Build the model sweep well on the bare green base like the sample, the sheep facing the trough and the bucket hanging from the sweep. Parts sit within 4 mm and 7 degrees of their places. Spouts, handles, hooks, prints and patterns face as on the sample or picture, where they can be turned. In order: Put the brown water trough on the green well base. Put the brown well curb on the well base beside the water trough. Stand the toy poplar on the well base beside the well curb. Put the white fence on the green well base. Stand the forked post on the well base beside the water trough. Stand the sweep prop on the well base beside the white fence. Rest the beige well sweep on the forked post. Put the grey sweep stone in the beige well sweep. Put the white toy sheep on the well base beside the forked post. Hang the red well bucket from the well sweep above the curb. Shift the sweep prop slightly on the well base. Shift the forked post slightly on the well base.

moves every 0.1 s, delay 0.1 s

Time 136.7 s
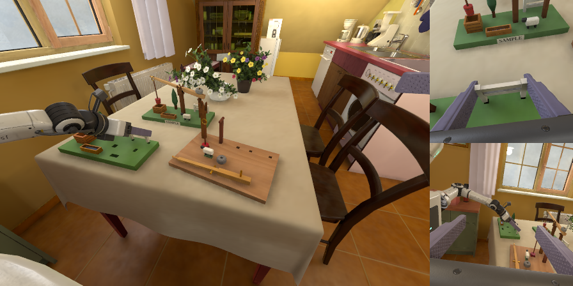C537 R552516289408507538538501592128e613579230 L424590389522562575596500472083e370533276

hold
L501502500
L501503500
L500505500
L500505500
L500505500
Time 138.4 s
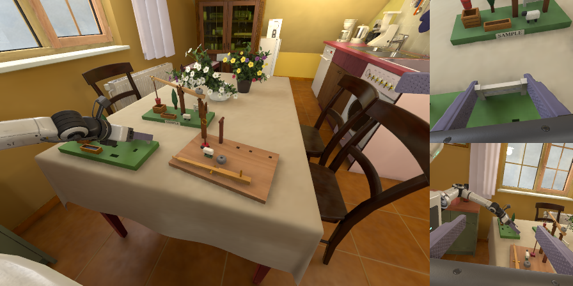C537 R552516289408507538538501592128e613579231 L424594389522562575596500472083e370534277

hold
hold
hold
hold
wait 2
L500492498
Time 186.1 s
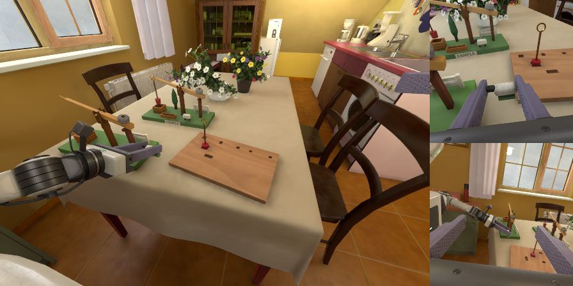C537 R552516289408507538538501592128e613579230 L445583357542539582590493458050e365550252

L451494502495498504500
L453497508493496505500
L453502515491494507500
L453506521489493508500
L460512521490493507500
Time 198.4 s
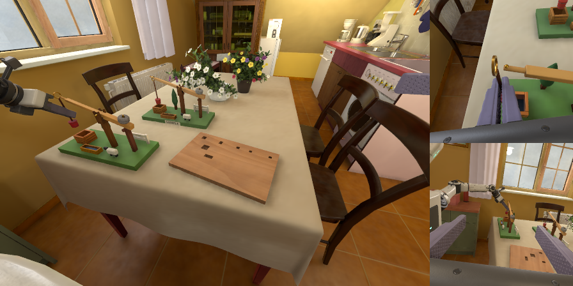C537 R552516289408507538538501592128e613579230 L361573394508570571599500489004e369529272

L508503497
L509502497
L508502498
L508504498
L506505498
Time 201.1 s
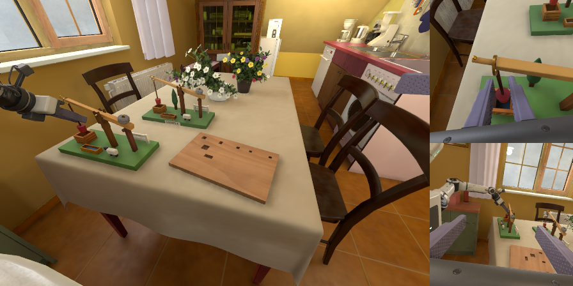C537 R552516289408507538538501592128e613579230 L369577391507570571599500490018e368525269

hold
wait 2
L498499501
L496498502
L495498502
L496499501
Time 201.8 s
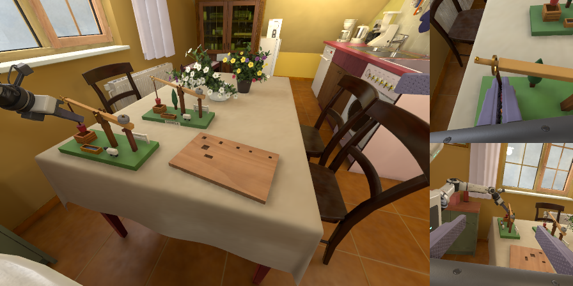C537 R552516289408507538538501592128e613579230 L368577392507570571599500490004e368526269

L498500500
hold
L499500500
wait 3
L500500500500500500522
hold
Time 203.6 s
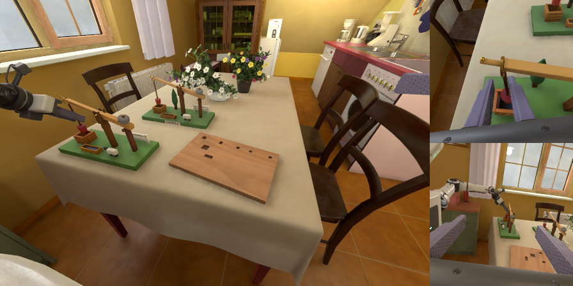C537 R552516289408507538538501592128e613579230 L367577392507570571599500490026e368526269

L497490501
L496491502
L495493502
L494494501
L495495502
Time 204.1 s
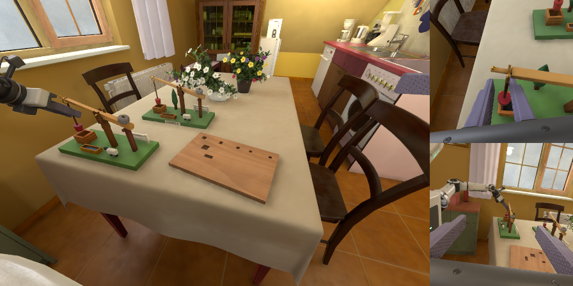C537 R552516289408507538538501592128e613579230 L364572393507570571599500490026e369527270

L497497502
hold
hold
hold
hold
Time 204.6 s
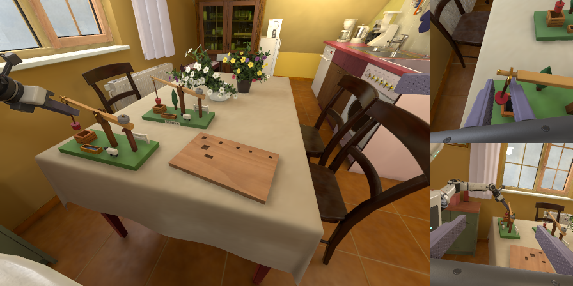C537 R552516289408507538538501592128e613579230 L363571393507570571599500490026e369527271

hold
L501500499
L502500499
L503500499
hold
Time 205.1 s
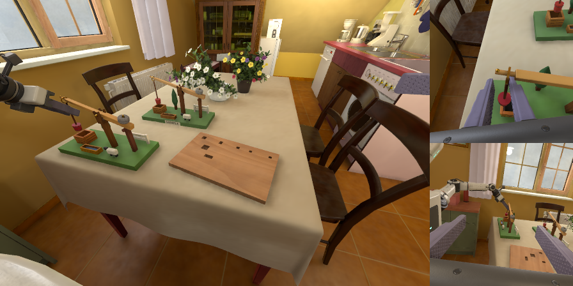C537 R552516289408507538538501592128e613579230 L364571393507570571599500490026e369527271

L502500500
L502500500
L502500499
hold
L501500500
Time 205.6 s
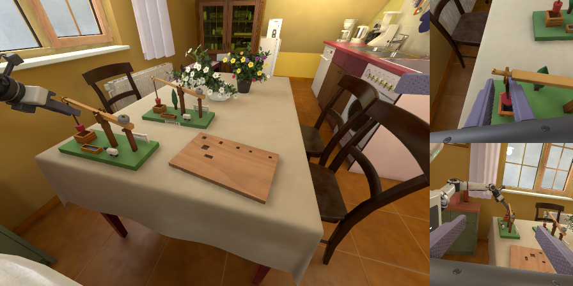C537 R552516289408507538538501592128e613579230 L365571393507570571599500490026e369526270

L501500500
hold
hold
hold
hold
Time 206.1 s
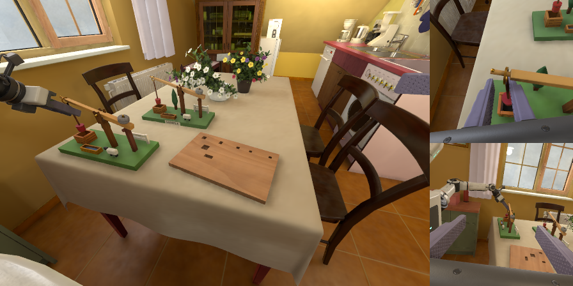C537 R552516289408507538538501592128e613579230 L365571392507570571599500490026e369526270

L501500500
hold
hold
hold
hold
hold
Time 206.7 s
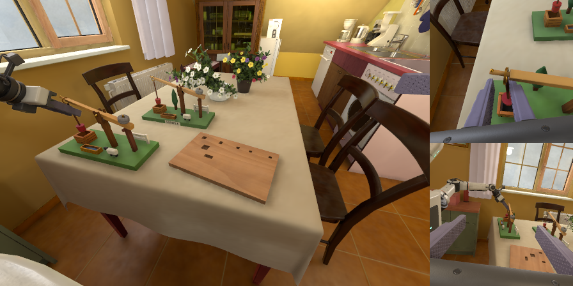C537 R552516289408507538538501592128e613579230 L365571392507570571599500490026e369526270

L501500500
hold
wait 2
L500500499
L501500499
L502500499
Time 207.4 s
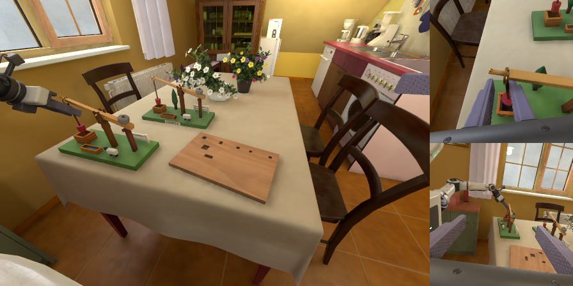C537 R552516289408507538538501592128e613579230 L366571392507570571599500490026e369526270

L503500499
L505500499
L506500499
L504499499
hold
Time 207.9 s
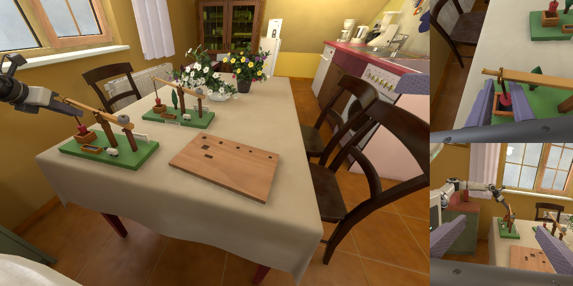C537 R552516289408507538538501592128e613579230 L368571392507570571599500490026e368525269

hold
hold
L501501500
L502500500500500500474
hold
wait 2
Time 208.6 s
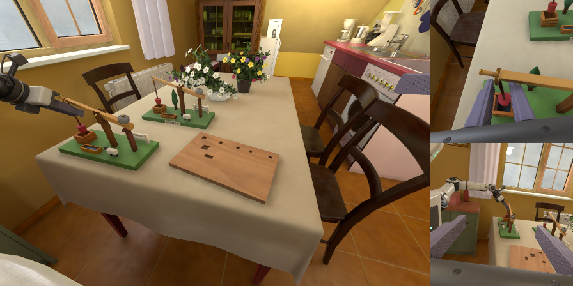C537 R552516289408507538538501592128e613579230 L369571392507570571599500490026e368525269

hold
hold
hold
hold
hold
L500501500500497500500
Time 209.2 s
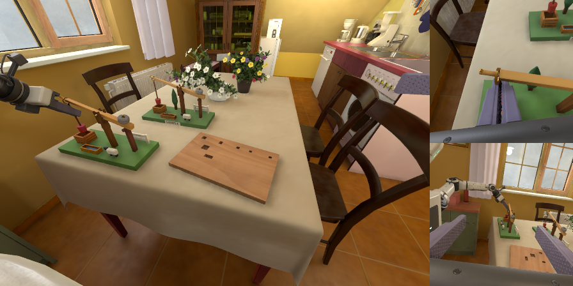C537 R552516289408507538538501592128e613579230 L368571392507570571599500490003e368525269

L499501500500494500522
L500500500500495500500
hold
hold
hold
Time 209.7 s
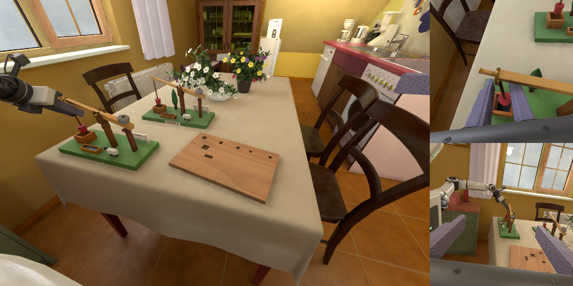C537 R552516289408507538538501592128e613579230 L368571392502570571600500496025e369523269

hold
L499498492
L500496482
L503494470500501500500e498486471
L509494463501502499500
L523496463501503499500
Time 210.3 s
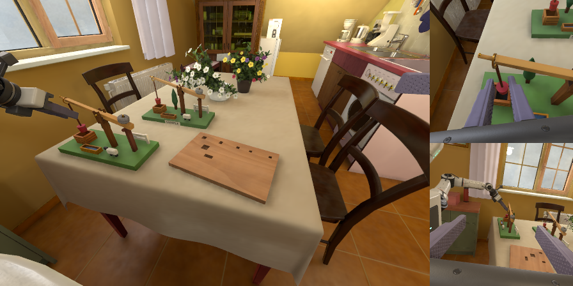C537 R552516289408507538538501592128e613579230 L369569382503570571600501495025e368519261

L537499467502505499516
L546502474503507499500
L549503478504508498500
L551506481504509498500
L551508484505509499500e503494491
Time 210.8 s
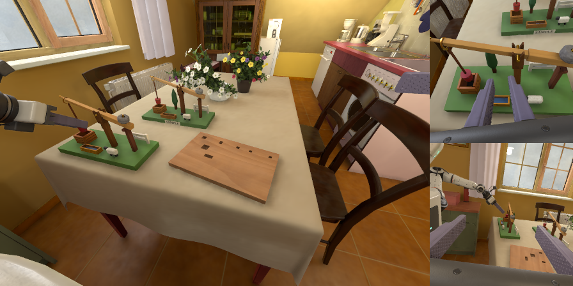C537 R552516289408507538538501592128e614579230 L391569366513565575599499484032e370510244

L549512487505507499500
L548514490504506498500e500499506
L542516496503505499500e490521511
L533517503503504499500
L521514508
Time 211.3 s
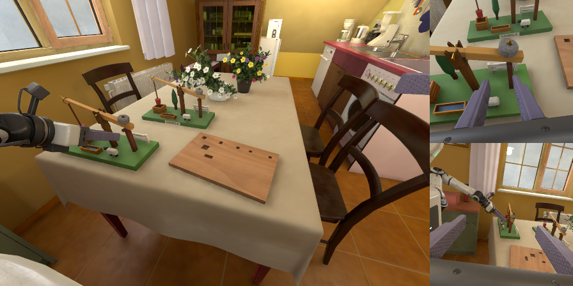C537 R553516289408507538538501592128e613579230 L416576361522559578596499473041e370511244

L510509510
L503505507
hold
hold
hold
L502504506
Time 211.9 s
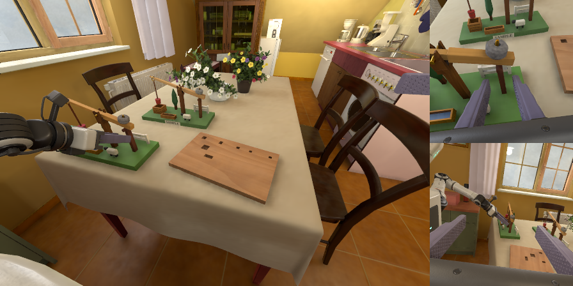C537 R552516289408507538538501592128e613579230 L421580365524558578596499472041e367519251

L504509513
L505514518
L506515520501500500500
L505512517
L503508511
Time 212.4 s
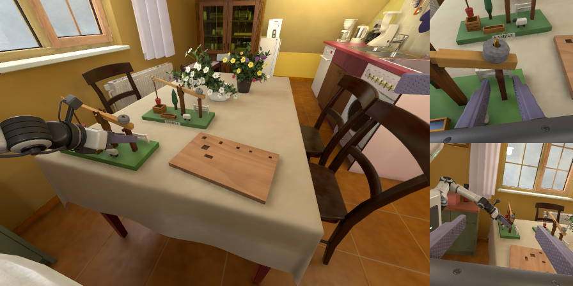C537 R552516289408507538538501592128e613579230 L423585372524557578596499472041e366525259

L502504506
L501502503
hold
hold
L500500500500499500497
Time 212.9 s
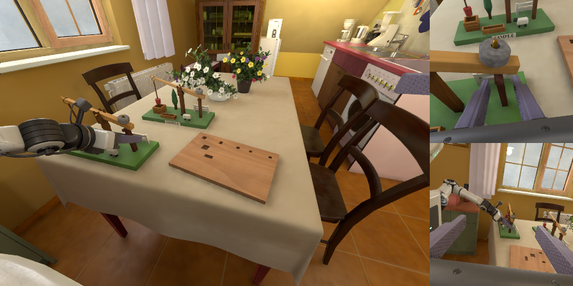C537 R552516289408507538538501592128e613579230 L424588375524557579596499472041e367528263

hold
hold
L500500500
L500500500500501500497
hold
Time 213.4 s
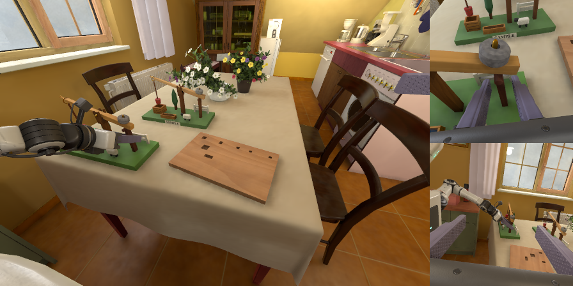C537 R552516289408507538538501592128e613579230 L424588375523557579596499472038e367528263

L500500500500500500497
hold
L500500500500500500497
hold
L500500500500500500497
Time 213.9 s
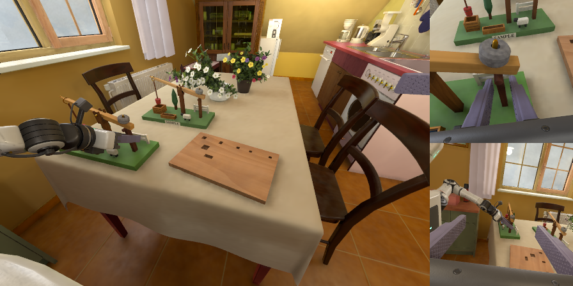C537 R552516289408507538538501592128e613579230 L424588375524557579596499472029e367528263

hold
L500500500500500500497
hold
L500500500500500500497
hold
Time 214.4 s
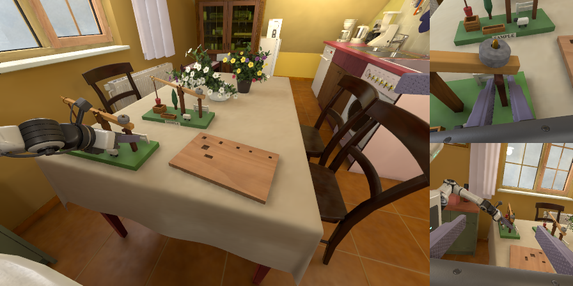C537 R552516289408507538538501592128e613579230 L424588375524557579596499472020e367528263

L500500500500500500497
hold
L500500500500500500497
hold
L500500500500500500497
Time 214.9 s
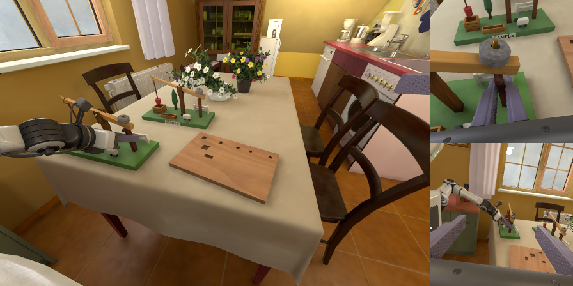C537 R552516289408507538538501592128e613579230 L424588375524557579596499472014e367528263

hold
L500500500500500500497
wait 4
L499500500
L499500500499500499500
L499500500499500498500
L499500500
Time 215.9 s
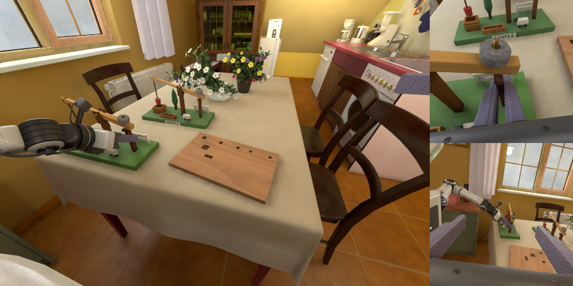C537 R552516289408507538538501592128e613579230 L424588375524557578596498472010e367528263

L499500500500500499500
hold
hold
L499500500499499499500
L499500500499499498517
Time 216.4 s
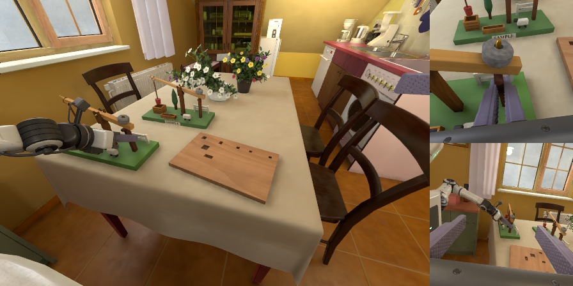C537 R552516289408507538538501592128e613579230 L423588375525557578596497472010e367527263

L499500500
hold
hold
hold
hold
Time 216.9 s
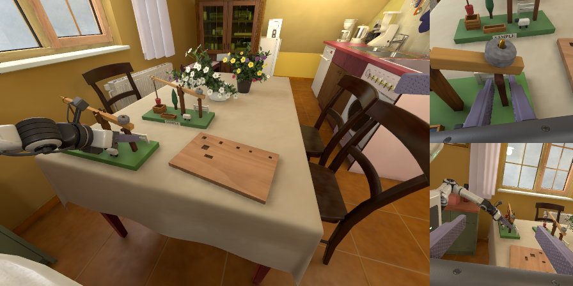C537 R552516289408507538538501592128e613579230 L423588375525557578596495472027e367527263

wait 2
L498495494
L495490486
L492483477
L490478471
L485479475500501500500
